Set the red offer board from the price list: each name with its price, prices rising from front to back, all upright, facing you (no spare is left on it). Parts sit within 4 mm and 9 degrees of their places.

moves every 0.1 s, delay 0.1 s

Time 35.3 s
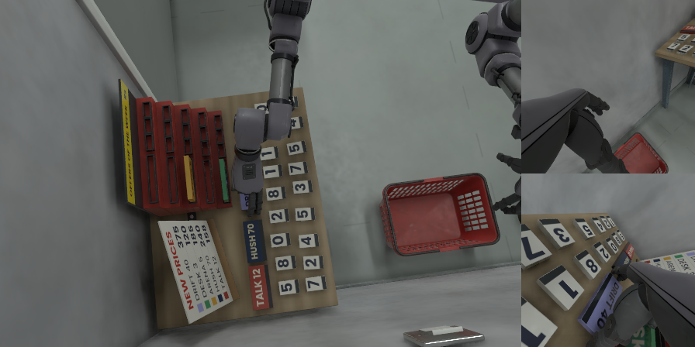C577 R492774308475597498522504402096t515493624i528628612m505629620r489533567l474532563e517715409 L639730303494598518501482598096t515512623i526395624m505394625r484394622l460398603e636717388

hold
Rt500512500m500493503
hold
Rm500493502
Rt500506499m500495501
Rt500508500m500494502
Rt500508500m500491502
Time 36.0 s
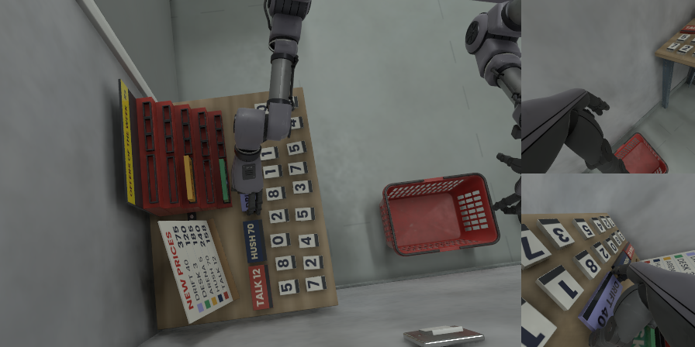C577 R492774308475597498522504402096t515503624i528628612m505624622r489533567l474532563e517715409 L639730303494598518501482598096t515512623i526395624m505394625r484394622l460398603e636717388

Rt499508501m500488504
Ri500499501m500487505
Rt499511502
hold
hold
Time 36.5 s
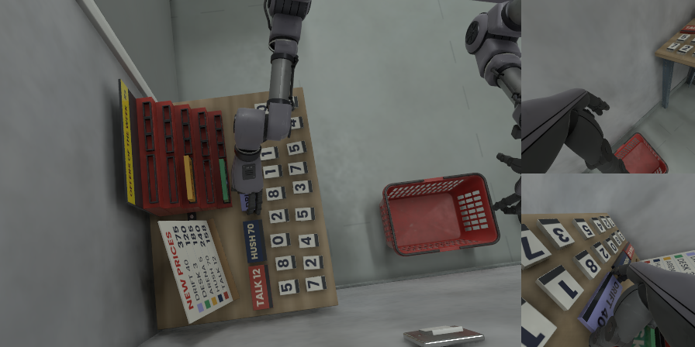C577 R492774308475597498522504402096t514502625i528627613m505622622r489533567l474532563e517715409 L639730303494598518501482598096t515512623i526395624m505394625r484394622l460398603e636717388

R500501500
hold
R500498500
R500494500500500499500
R500486499
R499478499500500501500
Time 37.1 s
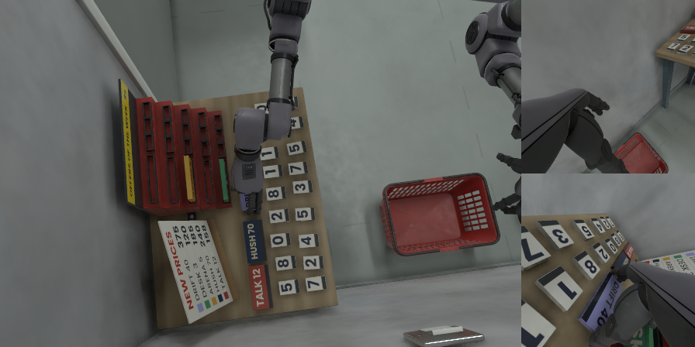C577 R492772308476597499522504402096t514502625i528627613m505622622r489533567l474532563e516714409 L639730303494598518501482598096t515512623i526395624m505394625r484394622l460398603e636717388

R496468498499502510500
R493460497498505519500
R486458498498508527500
R476459499498509533500
R468462500499507537500
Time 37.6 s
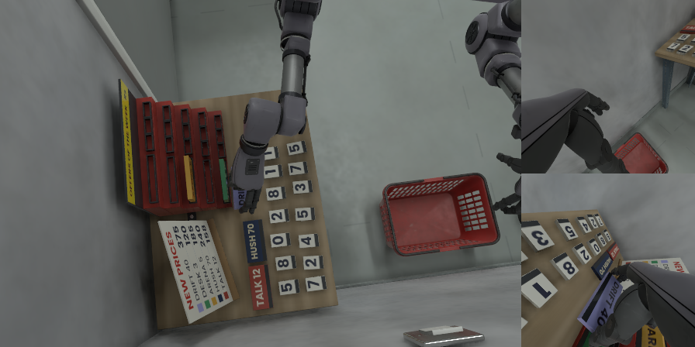C577 R487755307453589498514506401096t514502625i528627613m505622622r489533567l474532563e526716409 L639730303494598518501482598096t515512623i526395624m505394625r484394622l460398603e636717388

R464465500499505539500
R461469500499502539500
R457471500499500539500
R451475500499497538500
R448478500499494537500
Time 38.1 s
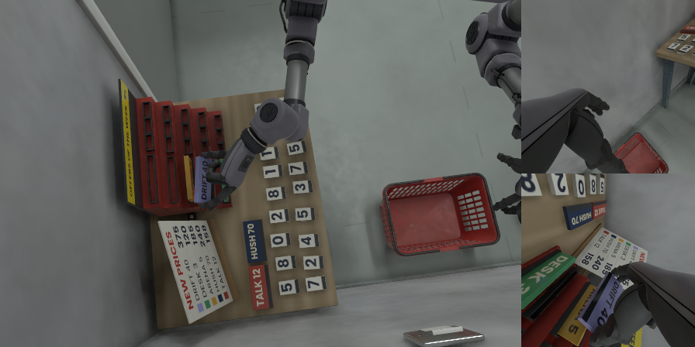C577 R466735308408540501502507400096t514502625i528627613m505622622r489533567l474532563e524715409 L639730303494598518501482598096t515512623i526395624m505394625r484394622l460398603e636717388

R448484502500492534500
R454491503501492528500
R465497503501494520500
R477501503502496513500
R488503502502498507500
